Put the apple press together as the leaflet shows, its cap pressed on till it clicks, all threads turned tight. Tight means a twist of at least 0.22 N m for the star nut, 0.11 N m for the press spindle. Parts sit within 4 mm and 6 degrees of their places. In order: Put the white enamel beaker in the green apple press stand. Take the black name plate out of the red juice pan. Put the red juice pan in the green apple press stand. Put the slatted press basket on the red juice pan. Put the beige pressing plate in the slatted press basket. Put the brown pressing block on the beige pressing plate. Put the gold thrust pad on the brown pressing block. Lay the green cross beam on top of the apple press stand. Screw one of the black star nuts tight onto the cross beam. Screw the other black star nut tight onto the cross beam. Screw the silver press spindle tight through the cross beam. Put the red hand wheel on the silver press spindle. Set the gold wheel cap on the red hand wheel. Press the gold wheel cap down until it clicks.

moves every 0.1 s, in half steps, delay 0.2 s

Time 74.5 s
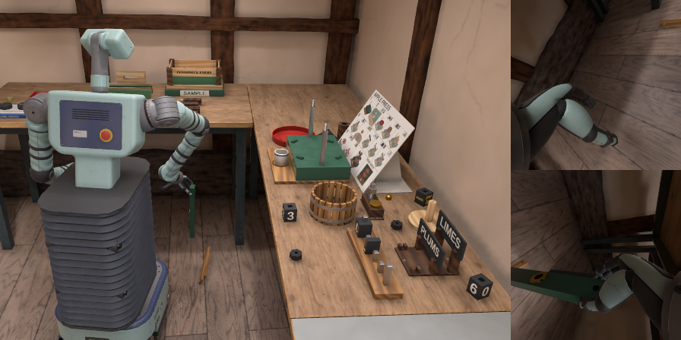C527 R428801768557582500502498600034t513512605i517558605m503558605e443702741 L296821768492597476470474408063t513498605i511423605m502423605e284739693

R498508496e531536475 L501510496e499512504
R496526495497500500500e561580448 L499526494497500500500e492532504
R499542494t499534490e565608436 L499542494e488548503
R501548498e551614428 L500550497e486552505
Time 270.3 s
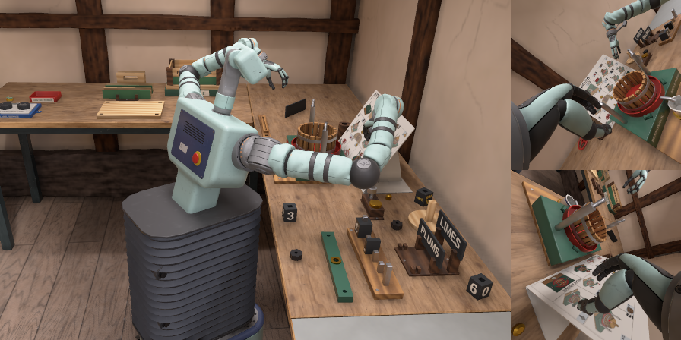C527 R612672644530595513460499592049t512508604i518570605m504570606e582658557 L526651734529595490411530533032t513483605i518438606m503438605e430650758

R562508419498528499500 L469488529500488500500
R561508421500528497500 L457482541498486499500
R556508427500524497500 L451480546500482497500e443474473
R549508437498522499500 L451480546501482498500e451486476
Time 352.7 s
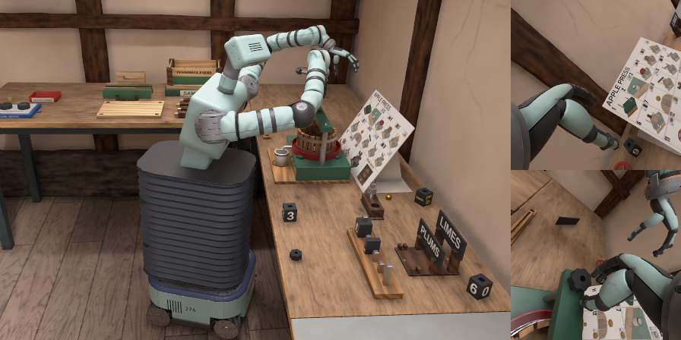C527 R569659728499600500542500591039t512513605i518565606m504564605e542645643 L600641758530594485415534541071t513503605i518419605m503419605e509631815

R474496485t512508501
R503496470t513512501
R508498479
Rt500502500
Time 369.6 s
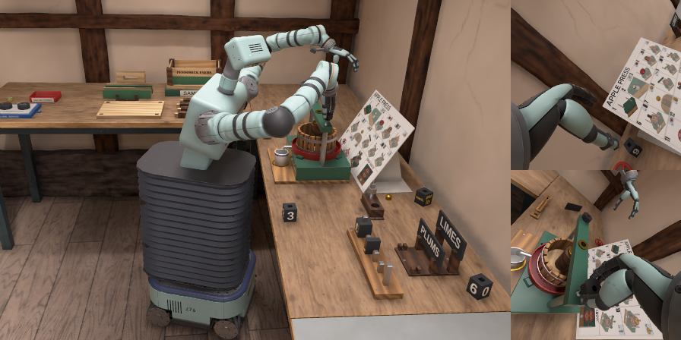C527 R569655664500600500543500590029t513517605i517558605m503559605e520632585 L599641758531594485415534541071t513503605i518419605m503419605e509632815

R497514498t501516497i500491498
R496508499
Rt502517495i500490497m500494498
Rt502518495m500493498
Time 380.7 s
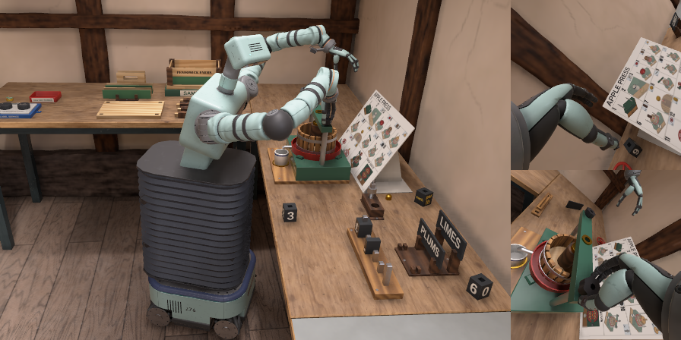C527 R569659663499600500543500590038t514514604i518565606m503565605e520633584 L599641758530594485415534541071t513503605i518419605m503419605e509631815

R469496502t499503500
R472496457t500505500
R516498442t501502500
R559498457
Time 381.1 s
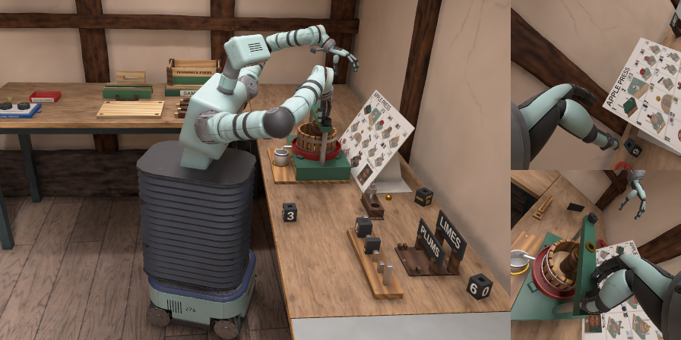C527 R565659667500600500543500590040t512512605i518565606m503565605e519632584 L599641759530594485415534541071t513503605i518419605m503419605e509631815

R564500498t501500500m499491499
R539502539i499492499
R482498554i500497500m500499500
R433496543i500499500
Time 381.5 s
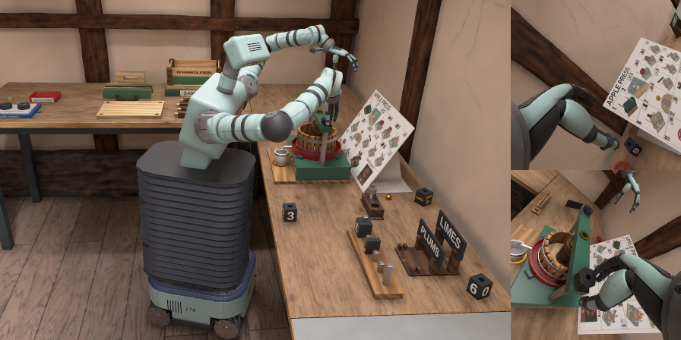C527 R574659662499600500543500590039t513514605i518566606m503565605e522634587 L599641758530594485415534541071t513503605i518419605m503419605e509631815

R427494498i500501500
R451494459t513512501e458498459
R512498447t505506500
R564500458t501501500
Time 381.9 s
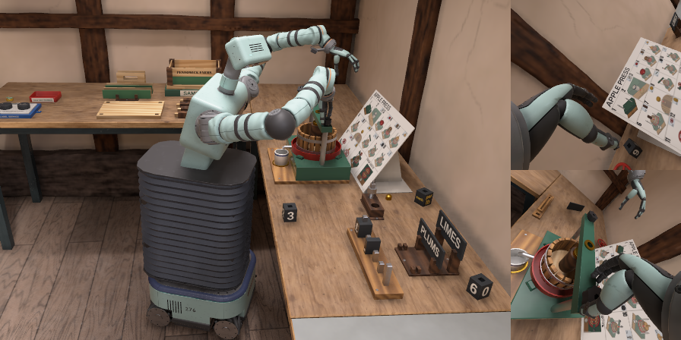C527 R565659666500600500543500590043t509509605i518564605m503565605e519632584 L599640758530594485415534541071t513503605i518419605m503419605e509631815

R570502497m499491499
R541502535i498493500
R479496552i499497500m500499500
R431494543i500499500
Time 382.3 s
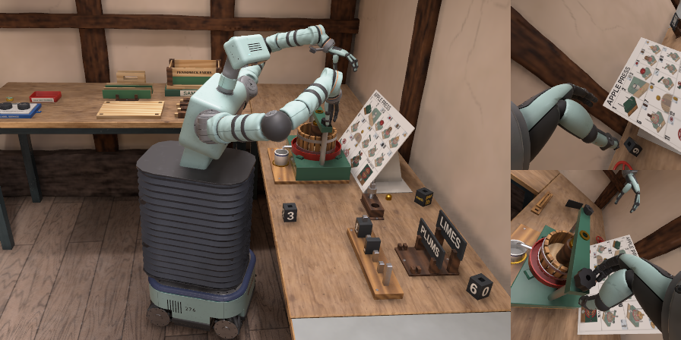C527 R573659661499600500543500590040t514514605i518567605m504566605e520634585 L599641759530594485415534541071t513503605i518419605m503419605e509632815

R426494500
R453494460t512512501
R515498446t504506500
R565500456t501502500
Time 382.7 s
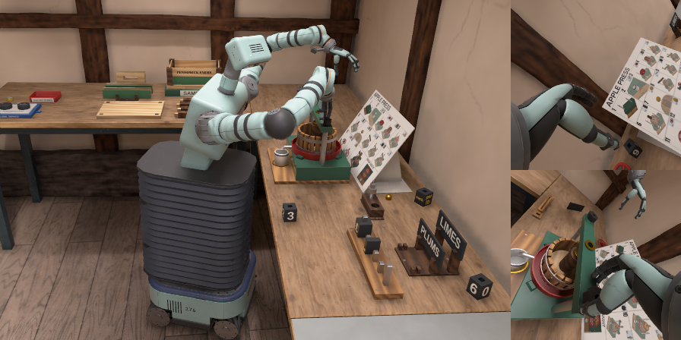C527 R565659666500600500543500590043t510509605i518564605m504565605e519632584 L599640758531594485415534541071t513503605i518419605m503419605e509631815

R571502495t499500500m499492499
R540502537m499495499
R479496552m500499500e517482528
R433494543
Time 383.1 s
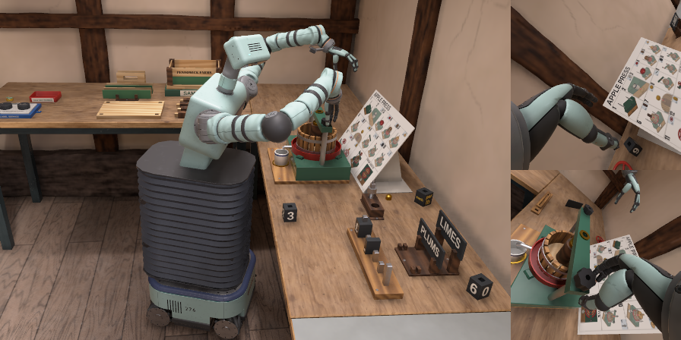C527 R575659662499600500543500590039t513514605i518566605m504565605e523634587 L600641758530594485415534541071t513503605i518419605m503419605e509632815

R451494506
R492494474t514512501
R512498474t508510500
R510500487t502503500
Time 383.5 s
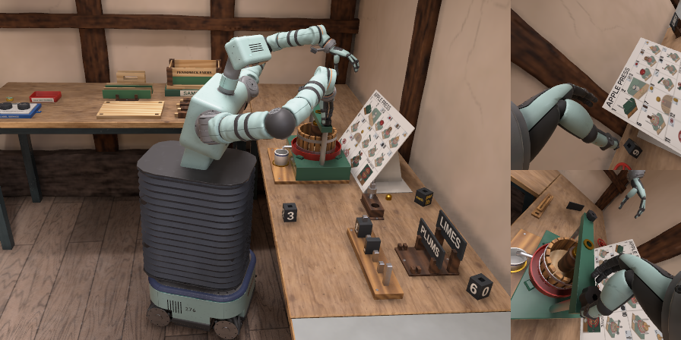C527 R567659666500600500543500590045t508507604i518565605m504565605e520632586 L599640758531594485415534541071t513503605i518419605m503419605e509631815

Rt499500500
Rt497500500
Rt497500500
hold
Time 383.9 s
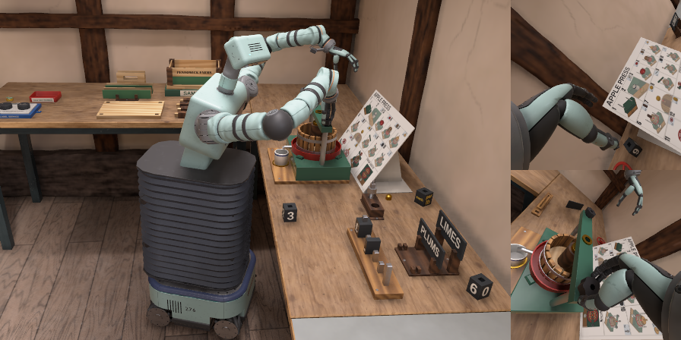C527 R569659663499600500543500590038t515514605i518565605m504565605e520633584 L599641758530594485415534541071t513503605i518419605m503419605e509631815

R496496499t499500500
R497496500
R497496500
hold
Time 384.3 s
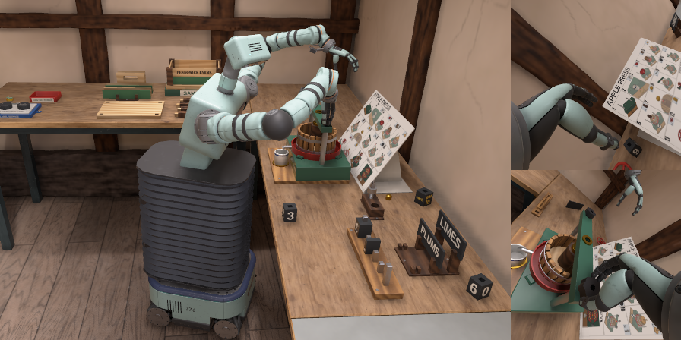C527 R569659663500600500543500590039t512514605i518565605m504565605e520633584 L599641758531594485415534541071t513503605i518419605m503419605e509631815

hold
Ri500495500m500495500
hold
Ri500495500m500494500
Ri500495500m500494500
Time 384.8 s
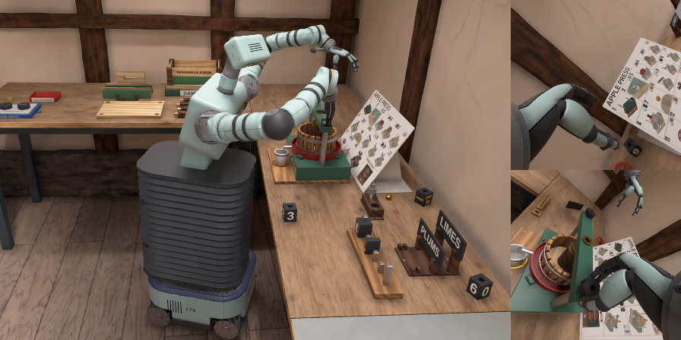C527 R569659664500600500543500590036t512513605i518562605m504563606e520633584 L599641758531594485415534541071t513503605i518419605m503419605e509631815

Ri500495500m500494500
Ri500499500m500499500
Rt501513498i499494498m500497498
Rt502524494i499487496m500494497
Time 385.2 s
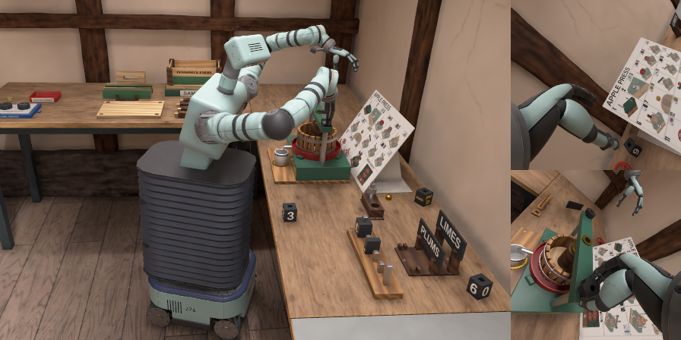C527 R569659664500600500543500590032t512513605i518558606m504557606e520633584 L599641759531594485415534541071t513503605i518419605m503419605e509631815

Rt503531491i499482494m500490496
hold
R498496499500508500500t503530490i499480493m500489496
R498496499500524500500
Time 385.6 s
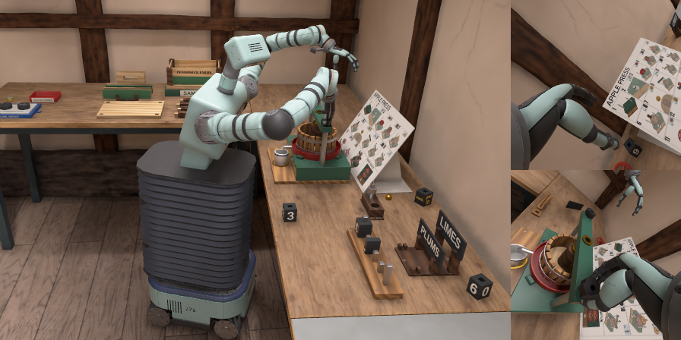C527 R569659664500600500543500590028t512516604i517557605m503557605e520633584 L599641758531594485415534541071t513503605i518419605m503419605e509631815

R498496499500536500500t504530490
R498496499500538500500
R498496499501538498500
R500496497500538497500
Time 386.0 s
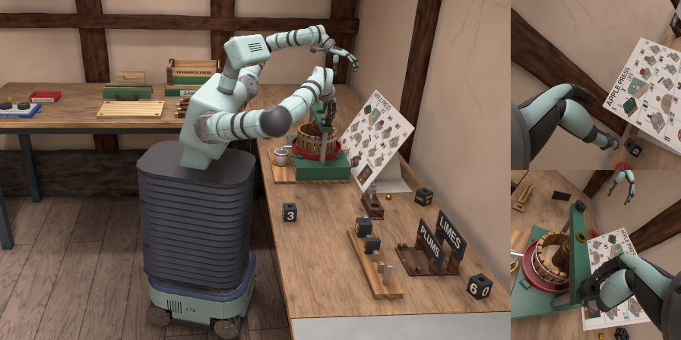C527 R569659664499600500560500580028t510516604i517557605m503557605e518630584 L599641758531594485415534541071t513503605i518419605m503419605e509631815

R500496497498538499500
R500496497500540500500
R500496497500540500500t510530490
R498496496500540500500
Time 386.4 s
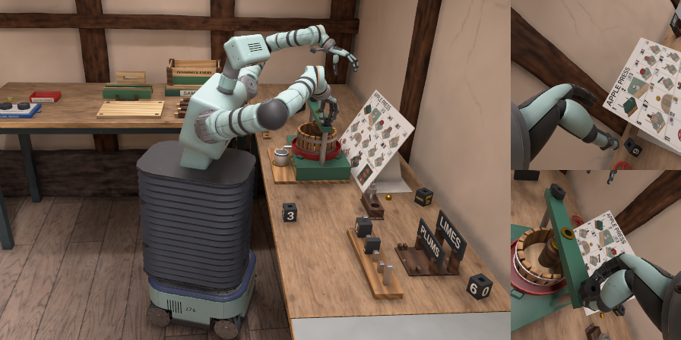C527 R569659664500600500582500557028t507516604i517556605m503557605e515624585 L599641759531594485415534541071t513503605i518419605m503419605e509631815

R499496494500530500500
R498496496500514500500t513531490i500482494m500488496
R498496496498506499500
hold
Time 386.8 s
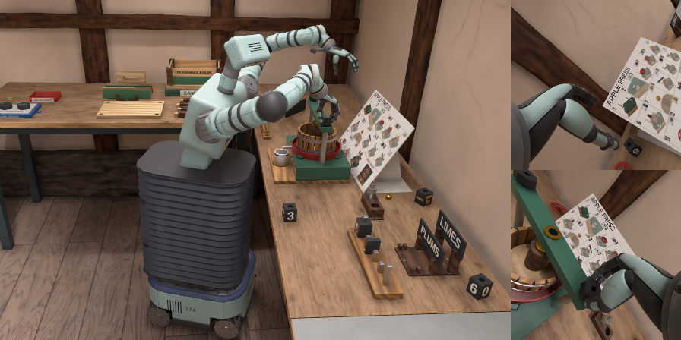C527 R569659664500600500592500540028t505516604i518556605m503557605e514620587 L599641759531594485415534541071t513503605i518419605m503419605e509631815

Rt515531490
Rt508516497i498491497m501494498
R497494498t499500500i499500500m501500500
Rt499499500i500501500m500501500
R497494498t500499500i500501500m500501500
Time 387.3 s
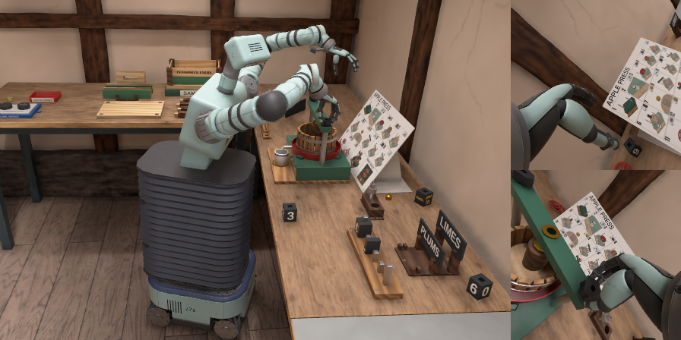C527 R569659664500600500592500539028t506516604i519556605m503558606e514619588 L599641758531594485415534541071t513503605i518419605m503419605e509631815

R497494498t501499500i500502500m500502500
Rt501498500i500502500m500503500
Rt503494500i499509500m500508500
Rt505493500i499512500m500510499
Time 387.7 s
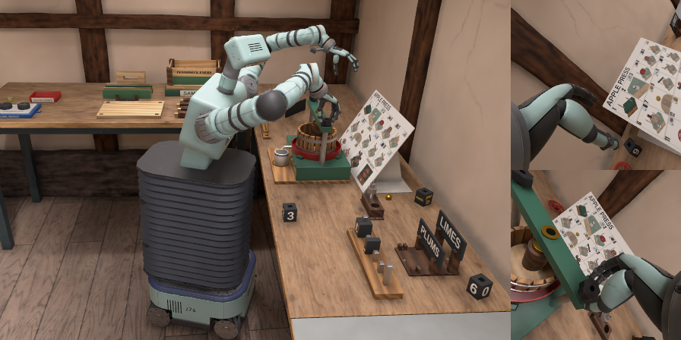C527 R569658664500600500592500538034t506513604i520559605m503561606e514619588 L599641758531594485415534541071t513503605i518419605m503419605e509631815

Rt505495500i499509500
Rt504498500
Ri499501500
hold
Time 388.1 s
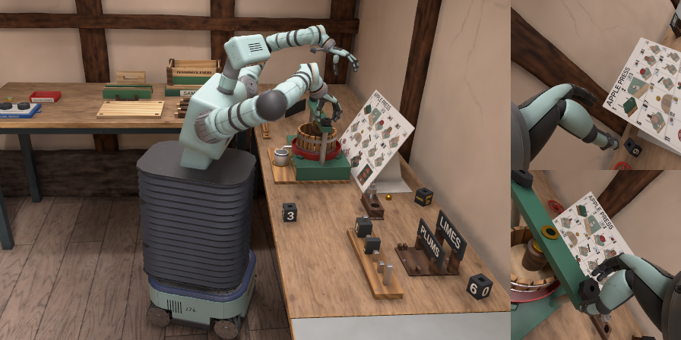C527 R569658664500600500592500538050t512508604i518570606m503570605e514619588 L599641758531594485415534541071t513503605i518419605m503419605e509631815

Rt501501500
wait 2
R498500496t500506500i500496499m500495500
R498502496
Ri500495500m500495500
R497498500500502500500t500504500i500496500m500495500
R497496500500516500500t500504500i500496500m500495500
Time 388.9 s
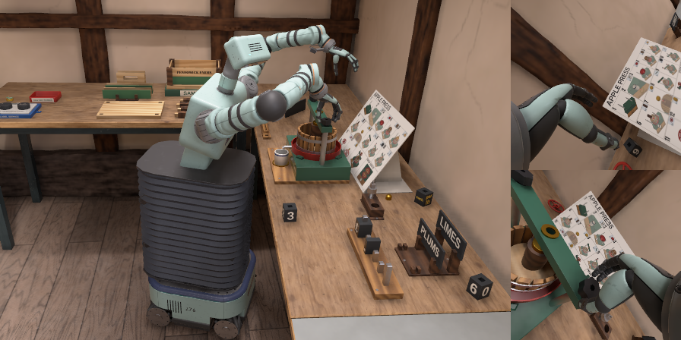C527 R569659663500600500592500538043t512512604i518567605m503567605e514619588 L599641758531594485415534541071t513503605i518419605m503419605e509631815

R498496499500530500500i500496500m500495500
R498498499500536500500t501499500i500496500m500495500
R498498499501538498500i500496500m500495500
R498496499501538498500i500496500m500495500
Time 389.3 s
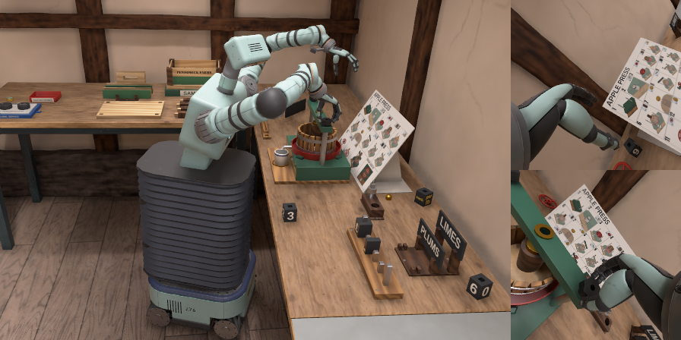C527 R569659663500600500596500527035t512514604i518562605m503561605e514617590 L599641758531594485415534541071t513503605i518419605m503419605e509631815

R497496500500538500500i500496500m500495500
R497496498500538500500i500496500m500501500
R497498498500538500500t500505500i500498500m500498499
R495498496498538499500t501517498i500492498m500494498
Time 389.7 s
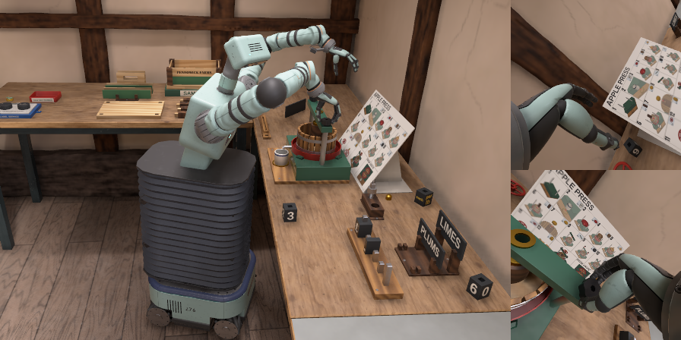C527 R570659664500600500600500494032t513513604i518558605m503557606e514609597 L599641759530594485415534541071t513503605i518419605m503419605e509631815

R495496496498536499500t502526493i499486495m501490496
R497496498500522500500t503528492i499483494m501488496
Rt505528491i499482493
hold
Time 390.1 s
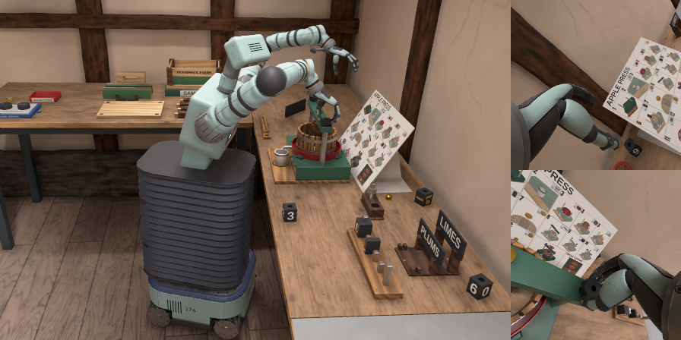C527 R570659664500600500595500468028t510516604i518556605m503558606e514604604 L599641759531594485415534541071t513503605i518419605m503419605e509631815

Ri498484494m500488495
Rt505521495i498488496m500491497
Rt501507499i499496499m500497499
R495494496t500499500i500501500m500501500
Rt500499500i500501500m500501500
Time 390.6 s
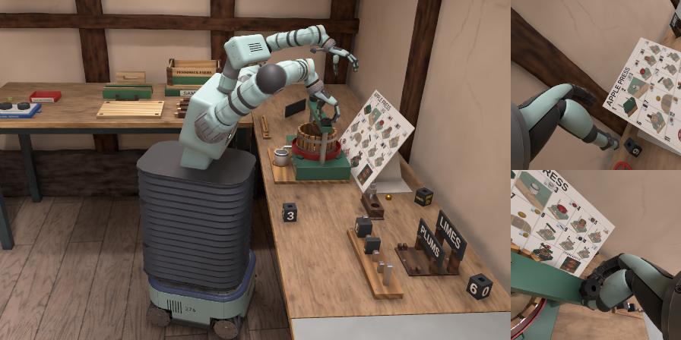C527 R570659664500600500594500467028t511516604i520556605m503558606e514604604 L599641759531594485415534541071t513503605i518419605m503419605e509631815

R497494498t500498500i500501500m500502500
R497494498t500498500i500502500m500502500
Rt500495500i500506500m500507500
Rt501493500i499513500m500510500
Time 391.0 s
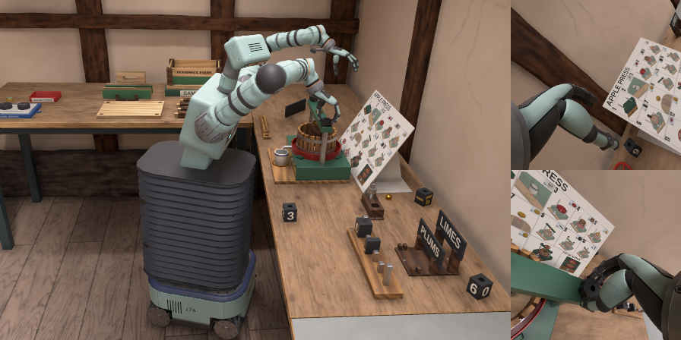C527 R569659663500600500594500467034t510513604i520559605m504560606e513604604 L599641758531594485415534541071t513503605i518419605m503419605e509631815

Rt502495500i498511500
Rt502498500i498506500m500505499
Rt502507500i499495500m500494499
R497500498t501507500i499495500m500494500
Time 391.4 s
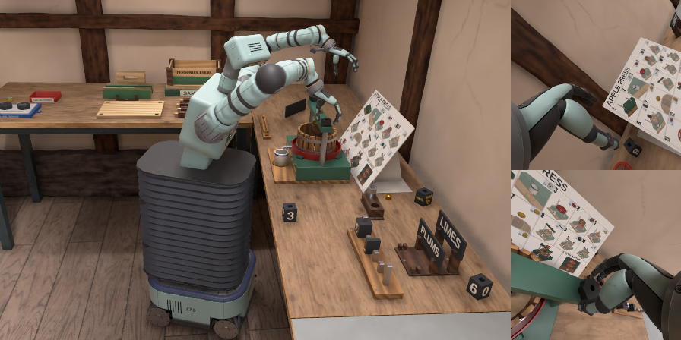C527 R569659663500600500594500467050t512508604i519570605m503570606e513604604 L599641758531594485415534541071t513503605i518419605m503419605e509631815

Ri500495500m500495500
R498500499t500505500i500495500m500495500
R498498499500508500500i500495500m500495500
R497496498500522500500t500499500i500495500m500495500
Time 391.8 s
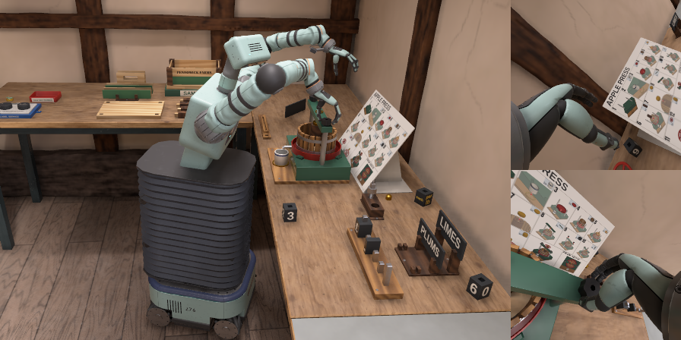C527 R569659663500600500594500467038t513514605i518565605m504564605e513604604 L599641758531594485415534541071t513503605i518419605m503419605e509631815

R498498499500534500500i500495500m500495500
R498498499500538500500i500495500m500495500
R497498500500538500500i500495500m500499500
R496496499500538500500t500506499i500497499m500498499
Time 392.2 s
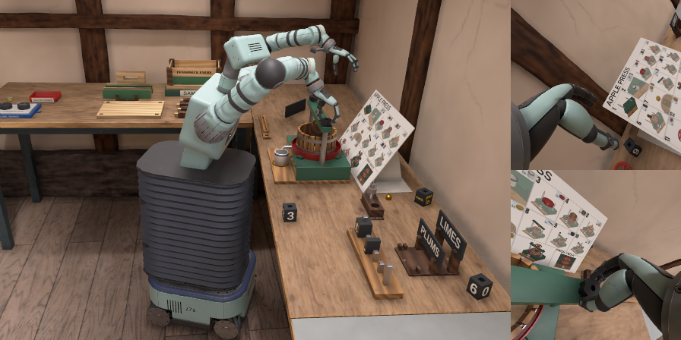C527 R570659663499600500586500450033t512513605i518559605m504559606e513601609 L599641758531594485415534541071t513503605i518419605m503419605e509631815

R494496498498538499500t501518497i499491497m500494498
R494496498498538499500t502527492i499484494m500490496
R495496496500538500500t504529491i499482493m500488495
R494496495500538500500t505529491i499481493m500486495
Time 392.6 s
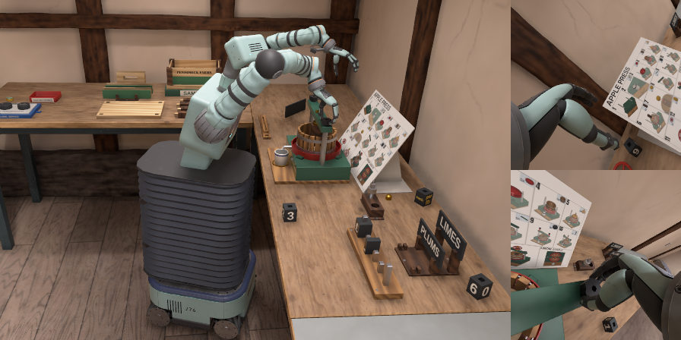C527 R570659663500600500566500425029t511517604i518557605m503559606e512596622 L599641759530594485415534541071t513503605i518419605m503419605e509631815

R494496495500532500500t508529491
hold
Rt512529491
hold
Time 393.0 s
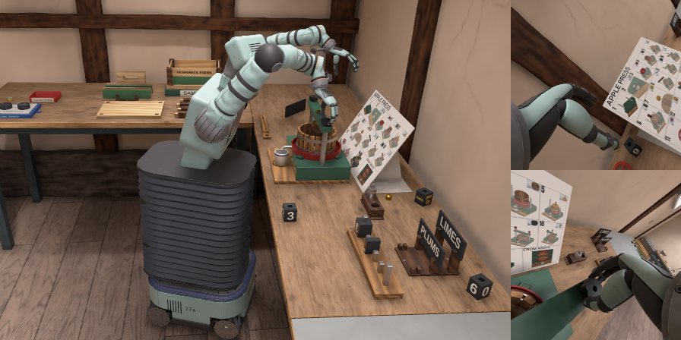C527 R570659663500600500549500413027t507517604i521554605m503559606e511594628 L599641759530594485415534541071t513503605i518419605m503419605e509631815

hold
R491494496500502500500t504517496i498491497m501492498
Rt498501500i500499500m500499500
R492494497t497499500i500501500m500501500
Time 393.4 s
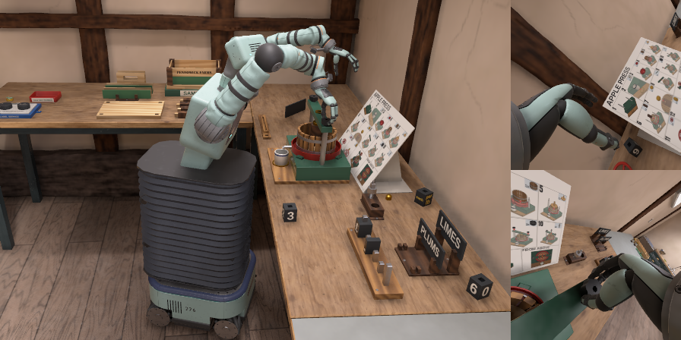C527 R570659663500600500548500412027t512517604i521554605m503559606e511594628 L599641759530594485415534541071t513503605i518419605m503419605e509631815

R492492497t498498500i500501500m499501500
Rt498498499i500502499m500502499
Rt499498499i499501499m500503499
Rt500494500i499508500m500507500
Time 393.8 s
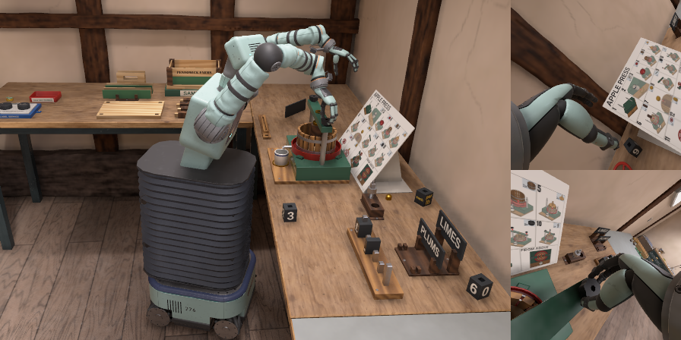C527 R569658663500600500548500412033t510514604i522558605m503561606e511594628 L599640758531594485415534541071t513503605i518419605m503419605e509631815

Rt502493500i498513500m500509500
R498498499t503495500i497512500
Ri497506500
Ri498501501
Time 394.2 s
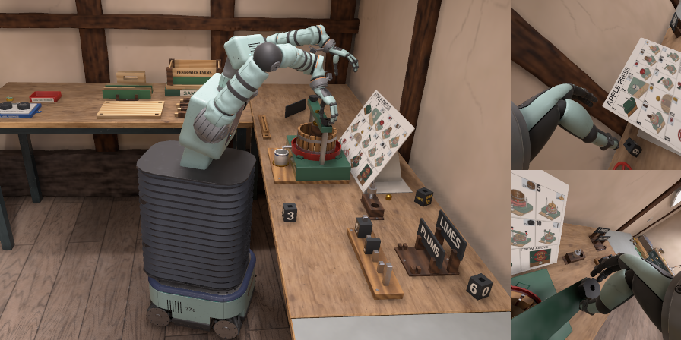C527 R569659663500600500548500412049t511508604i520570605m503569605e511594629 L599641759530594485415534541071t513503605i518419605m503419605e509631815

R497498498501494498500t501500501
R497496498501486498500i500499500
R497496498500476500500
R498496499500470500500
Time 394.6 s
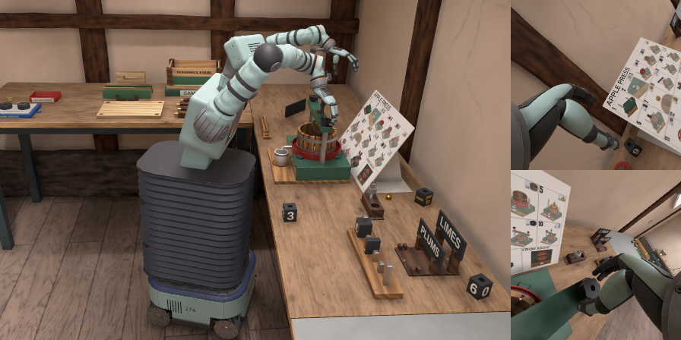C527 R569659663500600500551500414051t512507604i518571606m503571605e511594628 L599641759531594485415534541071t513503605i518419605m503419605e509631815

R498498499500466500500
R496498499500464500500
R496496499500466500500
R498496499500468500500
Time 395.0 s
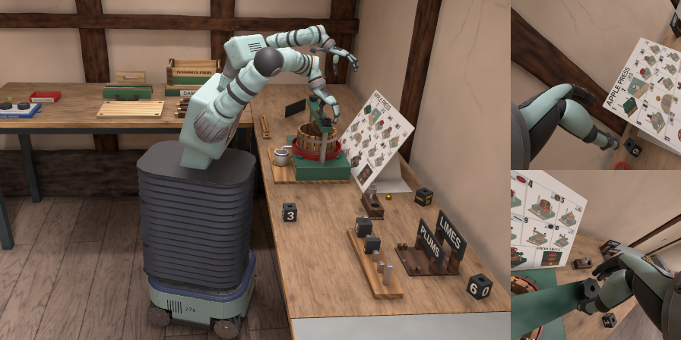C527 R570659663500600500570500428050t512508605i518570605m503571605e511596621 L599641758531594485415534541071t513503605i518419605m503419605e509631815

R498498499500474500500
R497498498500482500500
R497496498500490500500
hold
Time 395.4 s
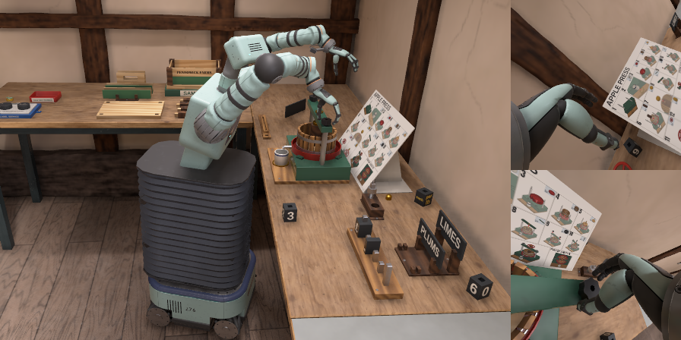C527 R569659663500600499584500446050t512508605i518570605m503571605e512599612 L599641758531594485415534541071t513503605i518419605m503419605e509631815

R497498500
hold
hold
hold
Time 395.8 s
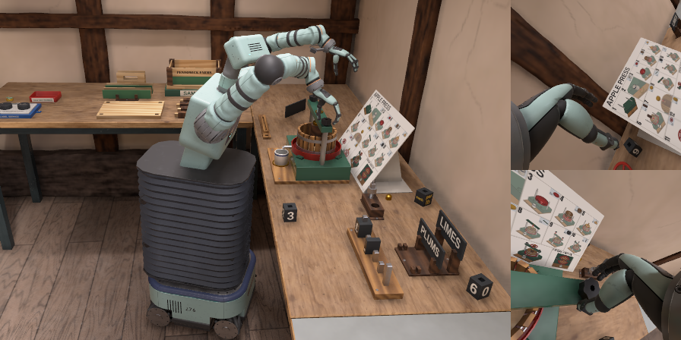C527 R569659663500600499585500448050t512508605i518570605m503571605e512599612 L599641758531594485415534541071t513503605i518419605m503419605e509631815

R497498498t500503500i500495500m501495500
R497500498
Ri500495500m500495500
R498500499500502500500t500503500i500495500m500495500
R498498499501516498500t500503500i500495500m500495500
R497496498501530498500t500504500i500495500m500495500
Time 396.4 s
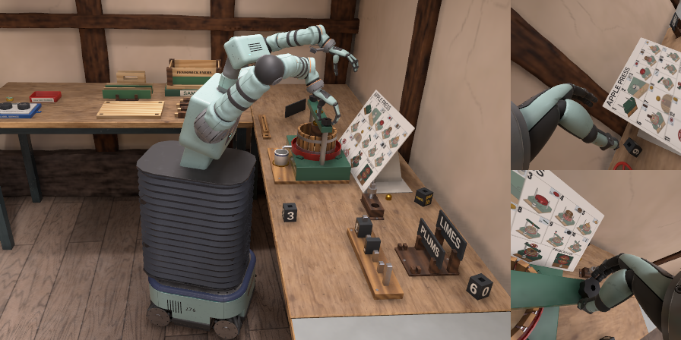C527 R569659663500600499585500448043t513510605i518566605m504566605e512599612 L599641758531594485415534541071t513503605i518419605m503419605e509631815

R497496498500536500500t500504500i500496500m500495500
R497496498500538500500t500505500i500496500m500495500
R497498498500538500500t500505500i500501500m500499500
R497498498500538500500t501506499i500497499m500498499
